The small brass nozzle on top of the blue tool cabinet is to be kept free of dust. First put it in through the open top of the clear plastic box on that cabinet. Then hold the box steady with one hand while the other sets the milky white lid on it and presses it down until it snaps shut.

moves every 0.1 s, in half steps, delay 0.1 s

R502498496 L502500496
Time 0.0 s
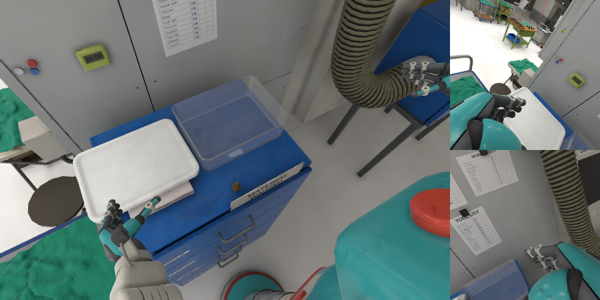C559 R583574331409536519525512596064t510492581i514569582m503570583r492570580l481569568e632604286 L468591282515529595593463496063t510508581i514431582m503430583r492430580l481431568e468611213

R502504496 L500504496
R499516497e506504485 L499516497e500522509
R499530497e508514477 L499530497e499544515
R499544497e506526476 L501544498e500556513
R501554498e506534472 L501554498e503560504
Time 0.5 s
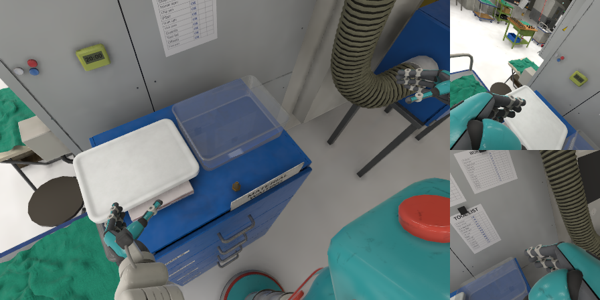C559 R583580331409536519525512596064t510492581i514569582m503570583r492570580l481569568e633607282 L468597282515529595593463496063t510508581i514431582m503430583r492430580l481431568e468619215

R502550496e505534478 L502550496e503554504
R502538496e501530489 L500538496e499546506
R500536496e501532494 L500538496e498544508
R501544498e499536493 L501544498e500550509
R501542498e499536493 L501542498e500550509
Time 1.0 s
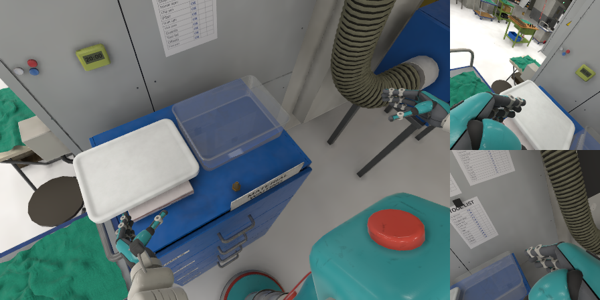C559 R583591331409536519525512596064t510492581i514569582m503570583r492570580l481569568e633614278 L468608282515529594593463496063t510508581i514431582m503430583r492430580l481431568e468629216

R502538496e499534493 L502538496e499546511
R502536496e498532495 L502536496e498544512
R500526496e498528499 L502526496e496538516
R500512496e498514499 L500512496e499524515
hold
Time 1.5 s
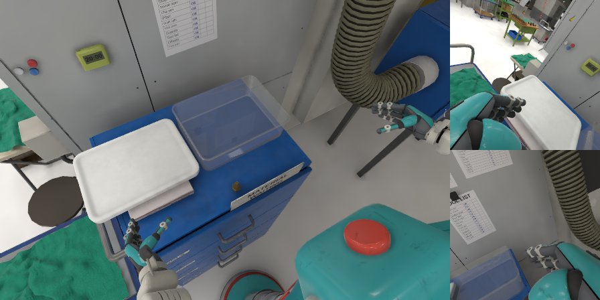C559 R583600331409536519525512596064t510492581i514569582m503570583r492570580l481569568e633623277 L468617282515529595593463496063t510508581i514431582m503430583r492430580l481431568e468641219

hold
hold
L501500498
hold
R496502498501498498500t500510501i500490501m500489500r500489500l500492504
R492506498504494497500t500511502i500495501m500497500r500494500l500496502
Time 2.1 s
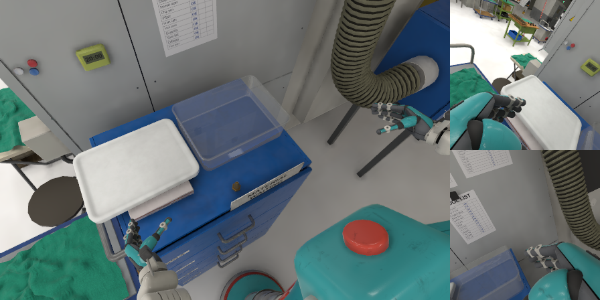C559 R583600331409536519525512596064t510492581i514569582m503570583r492570580l481569568e633624276 L468617282515529594593463496063t510508581i514431582m503430583r492430580l481431568e467642220

R482512495506488492500t500502500i500499500m500498500r500498500l500498501
R469522495509480487500t500502500i500497500m500495500r500496500l500497501
R460528495513474484500t500501499i500497500m500495500r500496500
R454532496514472482500i500497500m500495500l500498501
R453532495515470481500t500502500i500499500m500499500
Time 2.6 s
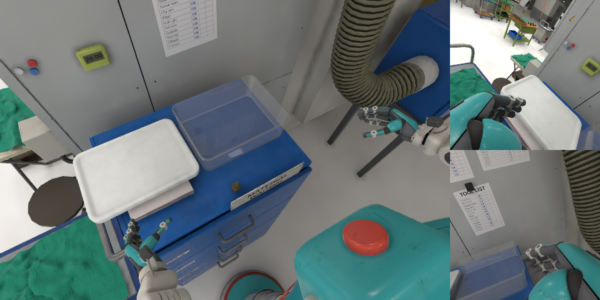C559 R577605331410543509512504599050t510501582i514561583m503561583r492561580l482560572e633625279 L468617282515529594593463496063t510508581i514431582m503430583r492430580l481431568e467642220

R453532495515470481500t501521498i500489500m500493499r500499500
R453532495515470481500t500501500i500499500m500499500
R453534495515470481500i500501500
R452534493515470481500i500504499
R452532493514470482500
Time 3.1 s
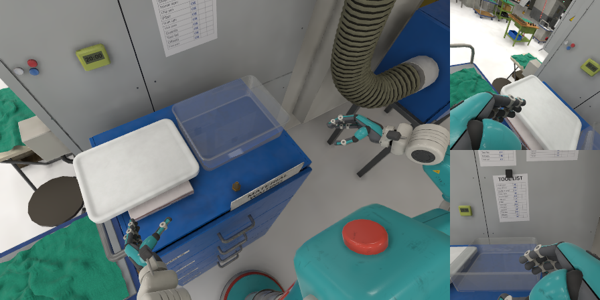C559 R564614330419558493485491598040t510507582i514558583m503557583r492559580l482560572e631625286 L468617282515529594593463496063t510508581i514431582m503430583r492430580l481431568e468642220

R451532494514470482500
R451534494515470481500
R451534494515470481500
R452532493515470481500
R452532493515470481500
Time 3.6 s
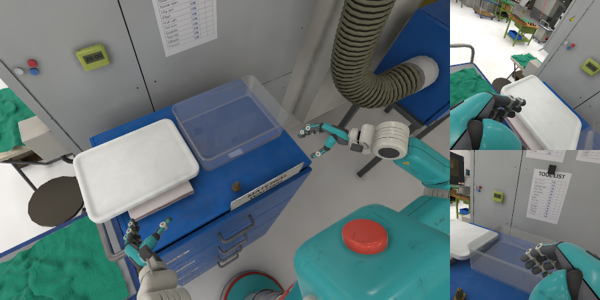C559 R551624329434573481456484588046t510503582i514559582m503558583r492559580l482560572e626624297 L468617282515529594593463496063t510508581i514431582m503430583r492430580l481431568e467642220

R451532494515470481500
R451532494515470481500
R452532493514470482500
R452534493514470482500
R452534493515470481500
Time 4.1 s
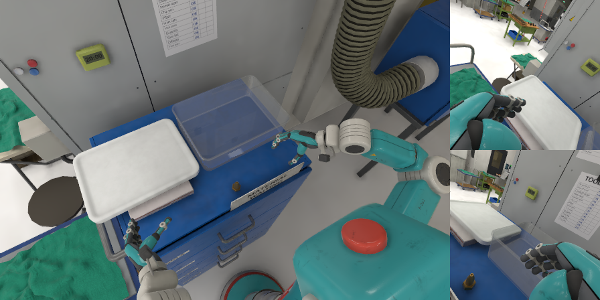C559 R539633328455586476431483570046t510503582i514559582m503558583r492559580l482560572e616625310 L468617282515529594593463496063t510508581i514431582m503430583r492430580l481431568e468642220

R452534493515470481500
R450532492515470481500
R450532492515470481500
R452532493515470481500
R452532493514470482500
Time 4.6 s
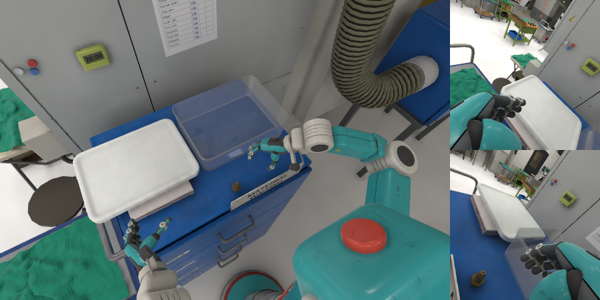C559 R525643326480596479410491544046t510503582i514559582m503558583r492559580l482560572e597628322 L468617282515529595593463496063t510508581i514431582m503430583r492430580l481431568e467642220

R455532492514472482500
R463528494512476486500
R473518495509482491500
R485510494506490494500
hold
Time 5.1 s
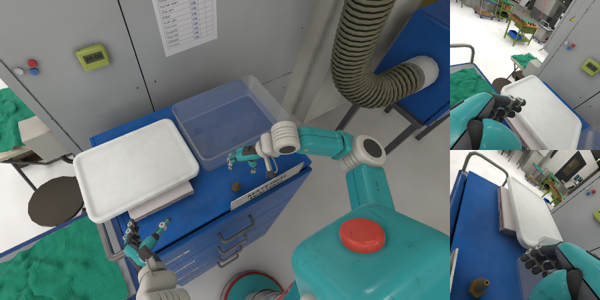C559 R515650326496599485403499524046t510503582i514559582m503558583r492559580l482560572e586629324 L468617282515529595593463496063t510508581i514431582m503430583r492430580l481431568e467642219

R501500498
hold
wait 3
R504498497
R505498496
hold
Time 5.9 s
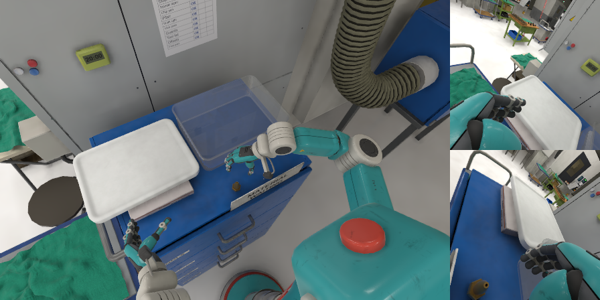C559 R514651325497599486403500522046t510503582i514559582m503558583r492559580l482560572e585629324 L468617282515529595593463496063t510508581i514431582m503430583r492430580l481431568e467642219

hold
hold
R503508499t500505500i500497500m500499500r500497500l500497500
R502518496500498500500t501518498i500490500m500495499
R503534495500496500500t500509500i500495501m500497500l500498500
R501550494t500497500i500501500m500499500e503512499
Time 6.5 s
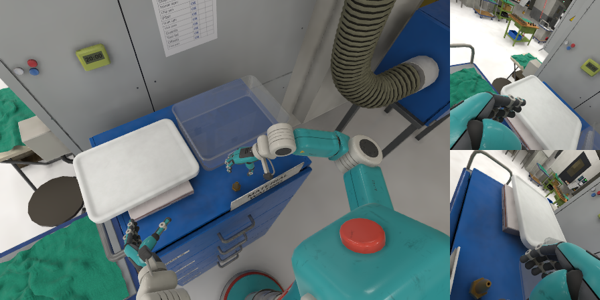C559 R515653325497599486402500522037t510509582i514555583m503557583r492557580l482557572e585630324 L468617282515529595593463496063t510508581i514431582m503430583r492430580l481431568e467642219

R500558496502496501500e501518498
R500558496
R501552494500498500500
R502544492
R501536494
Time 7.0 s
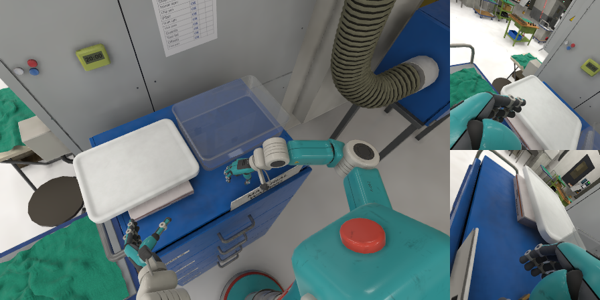C559 R514667324497599487402500519040t510507582i514556583m503556583r492556580l482557572e586635324 L468617282515529595593463496063t510508581i514431582m503430583r492430580l481431568e467642219

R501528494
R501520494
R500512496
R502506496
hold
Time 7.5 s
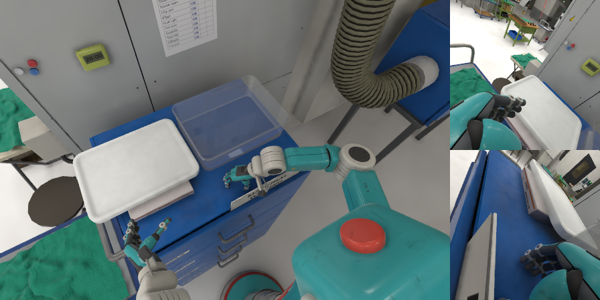C559 R514674323498599487402500519040t510506582i514556583m503556583r492556580l482557572e586638323 L468617282515529595593463496063t510508581i514431582m503430583r492430580l481431568e467642219

hold
hold
R501490498
R503476499
R503458499
R504444500500502500500
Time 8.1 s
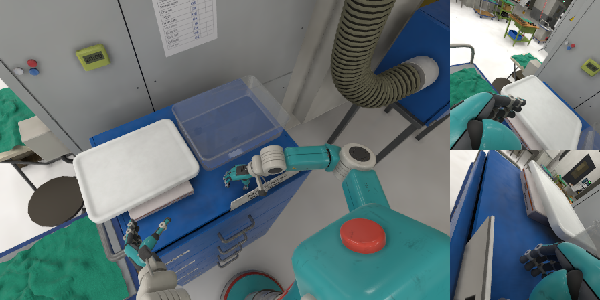C559 R514671323498599487402500519040t510506582i514556583m503556583r492556580l482557572e586636324 L468617282515529595593463496063t510508581i514431582m503430583r492430580l481431568e468642219

R506442506500510500500
R509450514500520500500
R512464520499528502500
R514474525499532502500
R513478527500536500500
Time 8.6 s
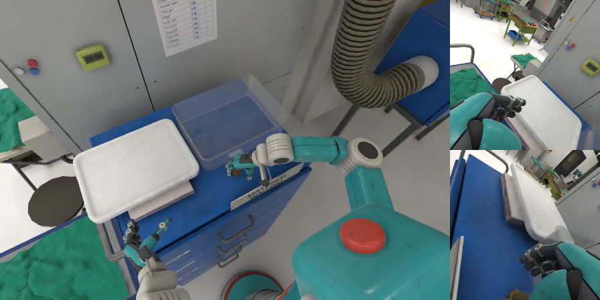C559 R515659326495599487405500531040t510506582i514556583m503556583r492556580l482557572e587632324 L468617281515529595593463496063t510508581i514431582m503430583r492430580l481431568e467642219

R515480528500538500500
R513482527500536500500
R512482524500532500500
R509486518500524500500
R506490510500516500500
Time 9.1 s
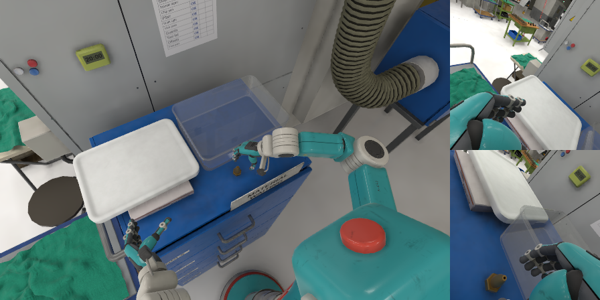C559 R518654334491599489420500560040t510506582i514556583m503556583r492556580l482557572e589630324 L468617282515529595593463496063t510508581i514431582m503430583r492430580l481431568e467642219

R505494503
R503498499
hold
hold
hold
R503506495500508500500t500505500i500497500m500499500r500498500l500498500
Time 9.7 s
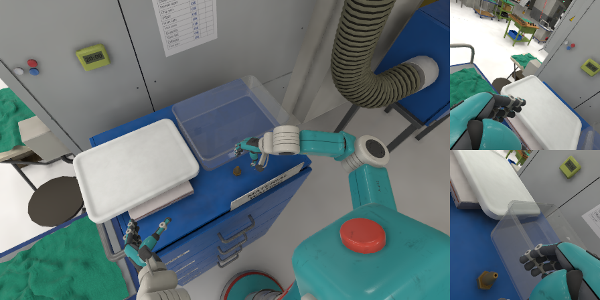C559 R519653336491599489424500565040t510506582i514556583m503556583r492556580l482557572e589629324 L468617282515529595593463496063t510508581i514431582m503430583r492430580l481431568e467642219

R502514492502516501500t501514499i500492500m500496500
R500522487504524502500t500507500i500496500m500498500
R499526486504532502500t500497500i500501500
R497528489503536504500
R494526494504538505500
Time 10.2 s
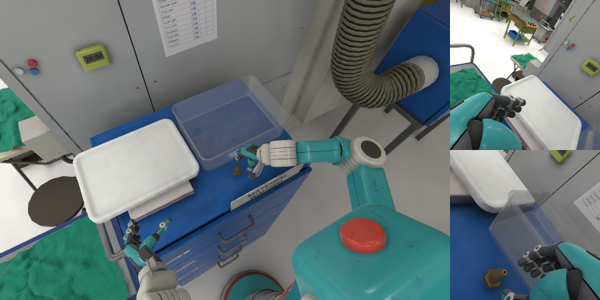C559 R518658334488599493439498579031t510512582i514552583m503554583r492554580l482555572e588631324 L468617282515529595593463496063t510508581i514431582m503430583r492430580l481431568e467642219

R494526499504536505500
R495526502503534504500
R495530504502524501500
R495534504502512501500
R496536503
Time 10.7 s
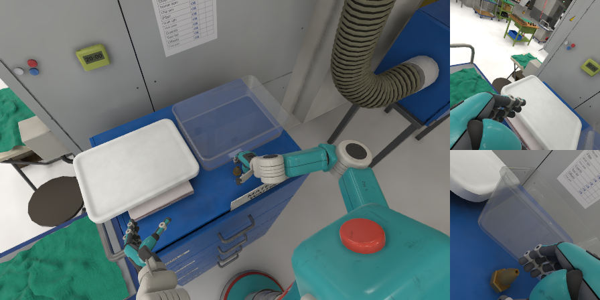C559 R516666334484599500463494593036t510508582i514554583m503554583r492554580l482555572e583635324 L468617281515529595593463496063t510508581i514431582m503430583r492430580l481431568e468642219

R496536503500502500500
R497530501
R499520502
R500510500
hold
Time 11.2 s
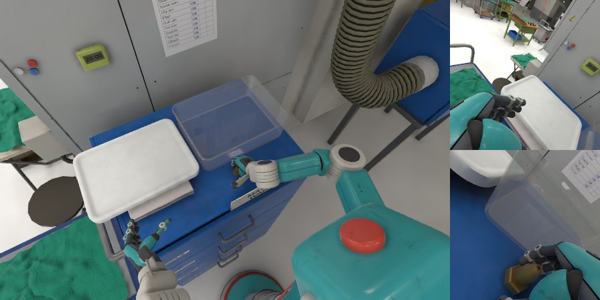C559 R515674335484599500464494593036t510508582i514554583m503554583r492554580l482555572e581639323 L468617281515529595593463496063t510508581i514431582m503430583r492430580l481431568e467642219

hold
Rt500505500i500495500m500495500r500495500l500494500
hold
Ri500495500m500495500r500495500l500494500
Rt500504500i500495500m500495500r500495500l500494500
Rt500504500i500495500m500495500r500495500l500495500
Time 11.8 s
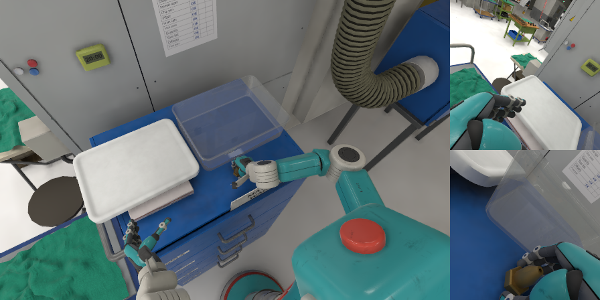C559 R515674335484599500464494593025t510513582i514548583m503548583r492548581l482548572e581639323 L468617281515529595593463496063t510508581i514431582m503430583r492430580l481431568e468642219

Rt500504500i500495500m500495500r500494500l500495500
Rt500499500r500494500l500495500
Rt500506499i500497499m500499499l500497500
Rt501513497i500495499m500498499
Rt501519495i500493498m500497499
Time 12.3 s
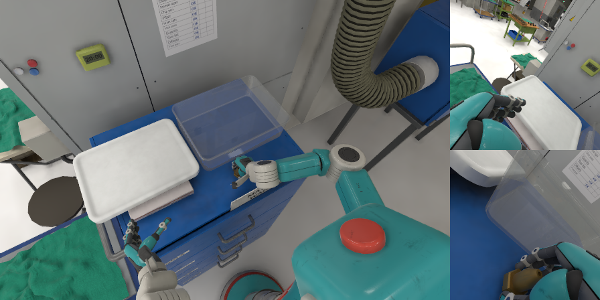C559 R515674335484599500464494593022t510513582i514545583m503545583r492541581l482542572e581639323 L468617281515529595593463496063t510508581i514431582m503430583r492430580l481431568e468642219

Rt501517495m500496498
Rt501516495i499490497m500493498r500498500l500498500
Ri499489497
hold
hold
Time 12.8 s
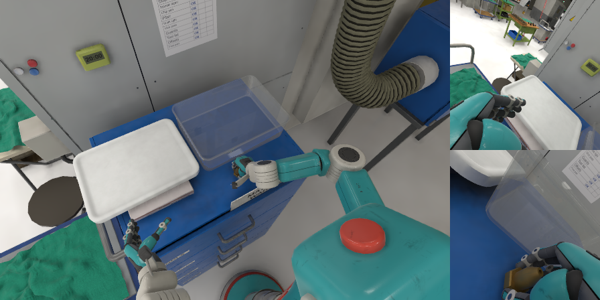C559 R515674335484599500464494593020t510516582i514545583m502545583r492539581l482540572e581639323 L468617281515529595593463496063t510508581i514431582m503430583r492430580l481431568e467642219

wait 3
R504496497
R504486497
R505472496
R505448491
R507426490e499462506
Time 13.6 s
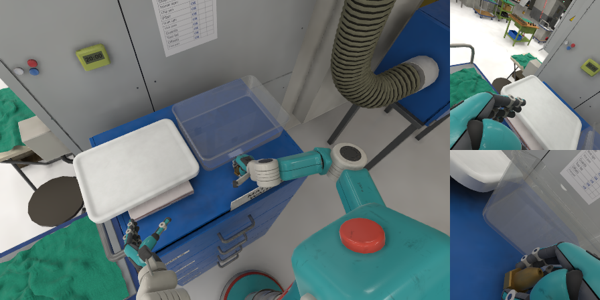C559 R515670335484599500464494593020t510516582i514545583m502545583r492539581l482540572e581638324 L468617282515529595593463496063t510508581i514431582m503430583r492430580l481431568e467642219

R508416489
R508418489
R506436489
R506458494
R504480497
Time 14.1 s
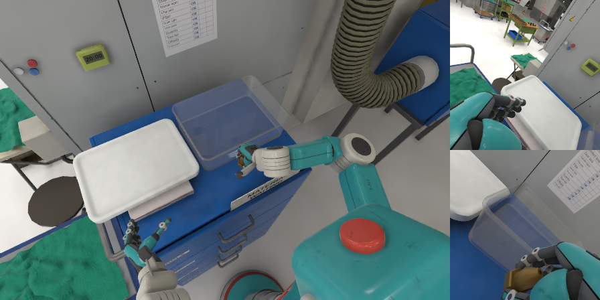C559 R516651333484599500464494593020t510516582i514545583m502545583r492539581l482540572e581629325 L468617281515529595593463496063t510508581i514431582m503430583r492430580l481431568e467642220

hold
hold
hold
R500488504
R499478515
R497474537
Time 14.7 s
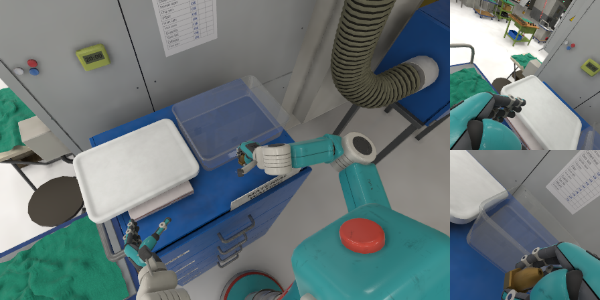C559 R516649333484599500464494593020t510516582i514545583m502545583r492539581l482540572e580627325 L468617281515529595593463496063t510508581i514431582m503430583r492430580l481431568e467642220

R497476557
R500484577498502499500
R504494590496504498500
R506498596496504498500
R504502595496502498500
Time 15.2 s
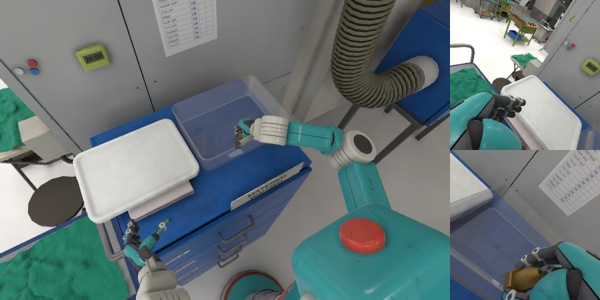C559 R516645352485599498466497594020t510516582i514545583m502545583r492539581l482540572e578625325 L468617282515529595593463496063t510508581i514431582m503430583r492430580l481431568e467642220

R502512587496502498500
R502526573
R501552550
R498572530
R498582517
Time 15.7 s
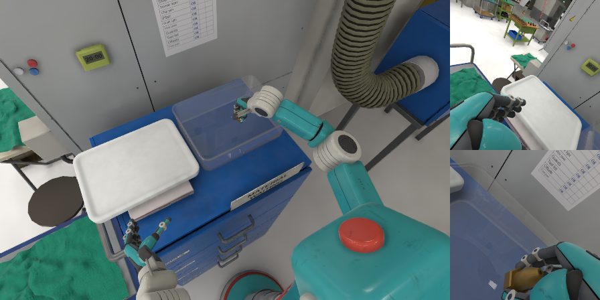C559 R515651371486599496467499594020t510516582i514545583m502545583r492539581l482540572e570626324 L468617282515529595593463496063t510508581i514431582m503430583r492430580l481431568e467642219

R497582510
R498568504
R501550498
R502532496
R503516495
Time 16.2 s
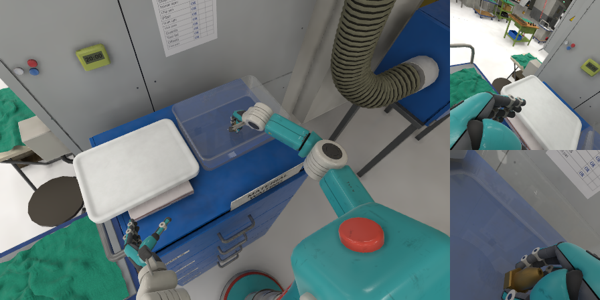C559 R514670375486599496467499594020t510516582i514545583m502545583r492539581l482540572e567634323 L468617282515529595593463496063t510508581i514431582m503430583r492430580l481431568e467642219

R503506495
hold
hold
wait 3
R506496494
hold
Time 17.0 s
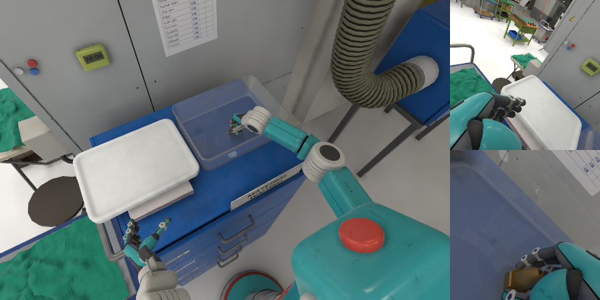C559 R514672375486599496467499594020t510516582i514545583m502545583r492539581l482540572e566635323 L468617282515529595593463496063t510508581i514431582m503430583r492430580l481431568e467642219

R504498493498500499500
hold
hold
hold
Rt500508499i500495499m500496499
Rt500499500i500499500m500499500
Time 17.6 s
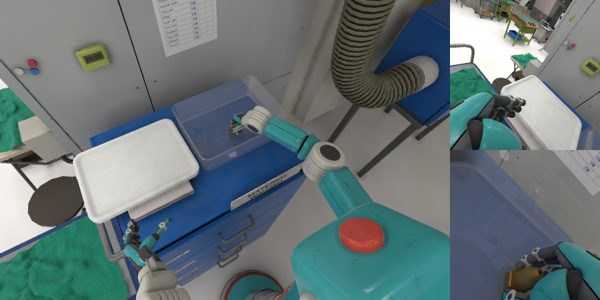C559 R514672374487599495467500594020t510515582i514545583m502545583r492539581l482540572e566635323 L468617282515529595593463496063t510508581i514431582m503430583r492430580l481431568e467642219

Rt500498500i500502500m500502500r500502500l500502500
Rt500497500i500504500m500505500r500505500l500505500
Rt500491499i500511499m500511499r500516500l499513501
Rt500487500i500514500m500514500r500520500l500518500
Rt500490500l499514499
